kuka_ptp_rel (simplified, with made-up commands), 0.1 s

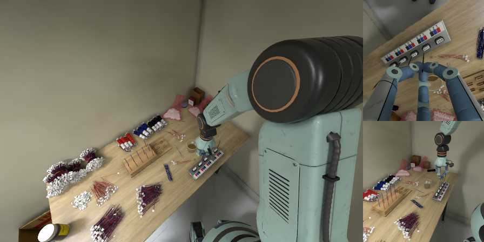R joints -12 24 122 -6 31 -51, 371 74 156, -5 -4 -100, 38 92 -5, 0, tips 0 -9 147, 5 3 146, -5 3 146. Torso joints 288. Base. Camera 50 206 796, 65 -3 -76, -5 -100 0

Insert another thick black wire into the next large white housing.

PTP_REL {A1 -0.02, A2 0.44, A3 -0.04, A4 -0.06, A5 -0.38, A6 0.10}
